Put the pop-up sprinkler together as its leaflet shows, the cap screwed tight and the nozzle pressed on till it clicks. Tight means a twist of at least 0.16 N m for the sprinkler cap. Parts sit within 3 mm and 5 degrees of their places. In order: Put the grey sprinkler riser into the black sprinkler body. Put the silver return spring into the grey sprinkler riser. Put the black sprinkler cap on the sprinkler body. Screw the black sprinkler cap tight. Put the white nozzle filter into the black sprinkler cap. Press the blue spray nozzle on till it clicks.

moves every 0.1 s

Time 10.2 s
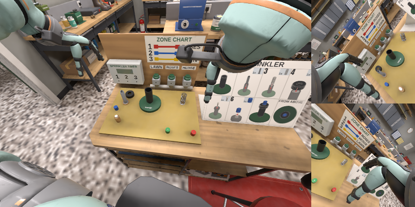C550 R533551308500600500535500594081t513490603i518589604m503590605e594500258 L444549337500600500466500406081t513510603i518411604m503410605e377536281

R501499498 L501498498
hold
Le501508506
Le502513510
L500499499e503514511
R500498499 Le502513509
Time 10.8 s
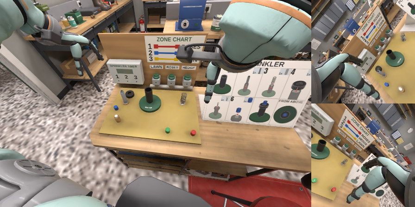C550 R533551308500600500535500594081t513490603i518589604m503590605e594500258 L444549337500600500466500406081t513510603i518411604m503410605e378540285

hold
hold
L501498498
hold
hold
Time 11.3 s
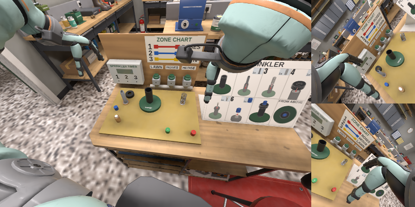C550 R533551308500600500535500594081t513490603i518589604m503590605e594500258 L444549338500600500466500406081t513510603i518411604m503410605e378541286

R501499499 L501506502t500495501i500505501m500506500
L502515507t500489501i500511501m500511500
L503524512t500489501i500512501m500512500
Re500501501 L504532516t500488500i500511500m500512500e503525509
L505538519t500489500i500511500m500512500e506533512
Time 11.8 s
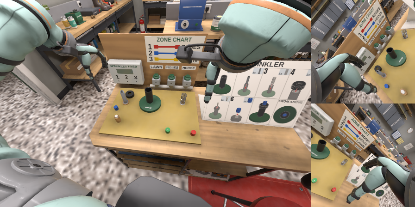C550 R533551308500600500535500594081t513490603i518589604m503590605e594500258 L445560343500600500466500406062t513498605i518424606m504423605e379549288

L506541521t500489500i500511500m500512500e507536511
L506543521t500498500i500500499m500501500e510537510
L506543521t500488499i500506499m500503499e513540509
L506543521t500499500i500503500m500503500
L506541521t500496500i500505500m500505500
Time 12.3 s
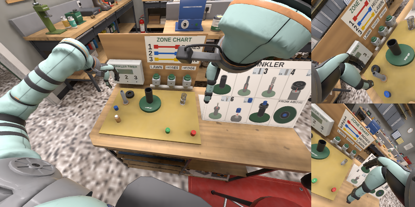C550 R533551308500600500535500594081t513490603i518589604m503590605e594500258 L448585356500600499465499406039t513485604i518435605m504433605e384569293

L505535518t500497500m500501500
L504529514t501479496i500512498m500505499
L503520510t500499500i500501500m500502500
L502511506e508514501
L501505502
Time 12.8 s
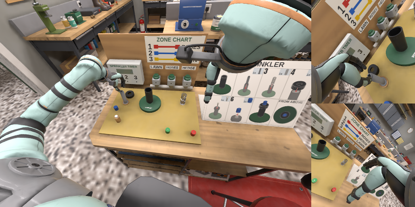C550 R533551308500600500535500594081t513490603i518589604m503590605e594500258 L449599363500600499465499406025t513477604i518441605m504438605e390580294

hold
hold
hold
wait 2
L501496498
hold
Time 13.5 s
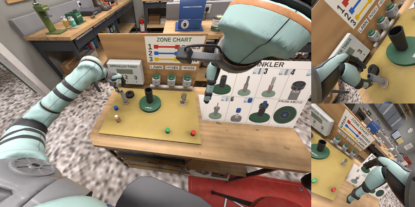C550 R533552308500600500535500594081t513490603i518589604m503590605e594500258 L449600364500600500466500406034t513484605i518437605m504437605e390581294

L501497498
hold
hold
L500503499t500499500m500501500
L500509499t500495500i500504500m500505500
L500512498
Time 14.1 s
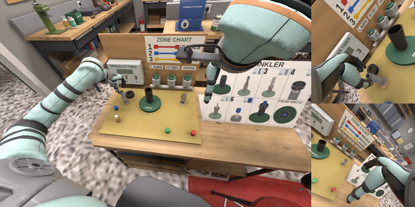C550 R533552308500600500535500594081t513490603i518589604m503590605e594500258 L449602364500600500466500406032t513483605i518438605m504439605e390582294

L500512498t500495500i500504500m500505500
L501508499t500496500i500504500m500505500
L501504499t500496500i500504500m500505500
Lt500496500i500504500m500505500
Lt500496500i500504500m500505500
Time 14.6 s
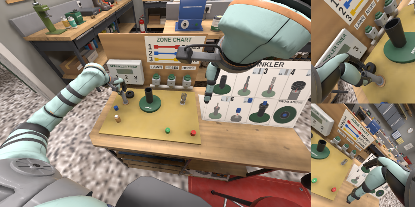C550 R533552308500600500534500594081t513490603i518589604m503590605e594500258 L449606363500600500466500406020t513477605i518444605m504446605e391584292

Lt500501500i500504500m500499500
Li500504500
Li500504500m500499499
hold
Lt500493498i500501499m500502499
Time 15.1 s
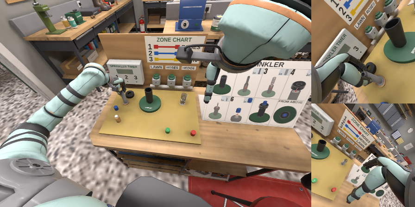C550 R533552308500600500535500594081t513490603i518589604m503590605e594500258 L449606363500600500466500406019t513478605i518449605m504445605e391584292

L500496499t501491498i500502499m500503500
L500493499
L501488498i500503499m500503499
L502482498t500493498i500504498m500504498
L504475498500501500500t500492498m500505498
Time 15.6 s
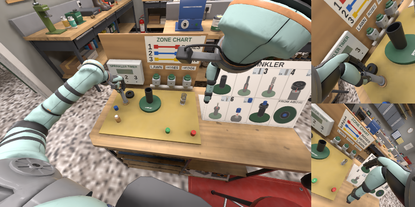C550 R533552308500600500535500594081t513490603i518589604m503590605e594500258 L450602363500600500466500406014t513474604i518450604m503446605e390581293

L508470498500502500500e503486513
L516467497500507500500e508487517
L524466496500514500500i499503500
L529468495500517500500
L531472495500517500500t499492498i499504499m501505498
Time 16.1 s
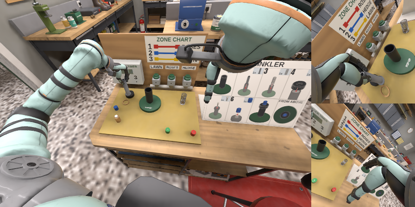C550 R533551308500600500535500594081t513490603i518589604m503590605e594500258 L459585362499600500449500414013t514474604i518450605m503446605e394573302

L532474495500518499500t499490497i500505498m501506497
L534475494500518499500t500489497i500506498
L535477494500518500500e527495522
L535479495500517499500i500504499m500506498
L534487495500514499500t500493498i500501499m500505498
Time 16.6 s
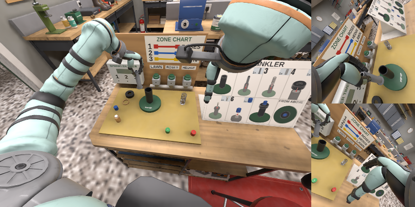C550 R533551308500600500535500594081t513490603i518589604m503590605e594500258 L478573360500600500423500436013t513474604i518451604m504446605e406568314

L530496495500510500500
L519504496
L508508497
L502505498
hold
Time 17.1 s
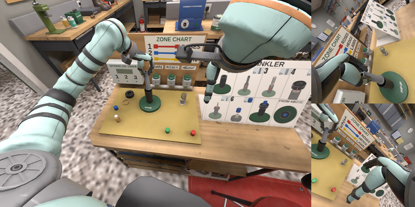C550 R532551307500600500535500594081t513490603i518589604m503590605e594500257 L487575358500600500418499443013t513474604i518451604m504446605e412569317

hold
hold
hold
L500499498
hold
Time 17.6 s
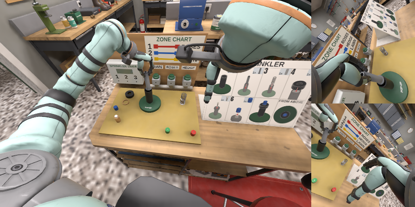C550 R532551308500600500535500594081t513490603i518589604m503590605e594500257 L486575358500600500418500443013t513474604i518451604m504446605e412569316

hold
hold
L502498496504501502500
L502499494506501505500
L501500495504500504500
L501501498
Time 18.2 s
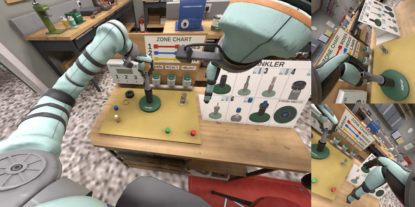C550 R532551308500600500535500594081t513490603i518589604m503590605e594500258 L487576357495600505418499443013t513474604i518451604m504446605e412569317

L501503499
L500504499
L500507498e503510498
L501510498
L501517499
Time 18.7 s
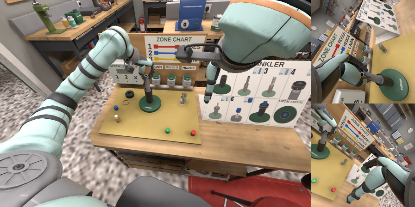C550 R532551308500600500535500594081t513490603i518589604m503590605e594500258 L487580357495600505418499443013t513474604i518451604m504446605e412573315

L501524499
L500526498
L500525498
L500519499
L500512499
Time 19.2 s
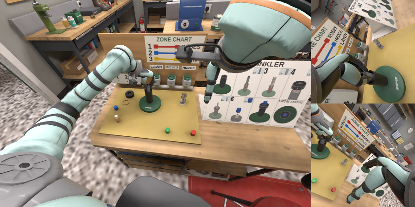C550 R532551308500600500534500594081t513490603i518589604m503590605e594500258 L487594357495600505418499443013t513474604i518451604m504446605e412582311

L501506498e504509497
L501502498
hold
hold
Lt499495499i500501500
L500496499t500498500m500502500
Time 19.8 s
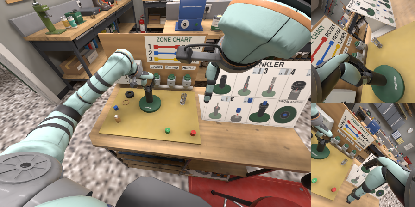C550 R533551308500600500535500594081t513490603i518589604m503590605e594500258 L487596357495600505418499443013t513474604i518451604m504446605e412584310

L500494499t500501500i500499500m500499500
L501493499t500501500m500498500
L501488499t500502500i500498500m500498500
L502483499t500502500i500497500m500498500
L510482498t500506500i500493501m500495500
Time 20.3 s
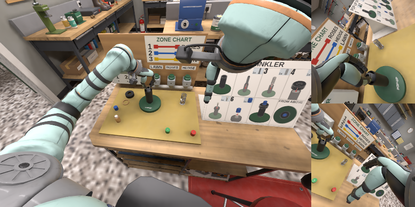C550 R533551308500600500535500594081t513490603i518589604m503590605e594500258 L487591358495600506418499443018t513477604i518448604m503444605e413581312

L520485498t500511500i500487501m500489500
L532492499499501499500t500510500i500487501
L541499500499502499500
L546504499499502499500e541506510
L547506499499503498500i500498500e542508507
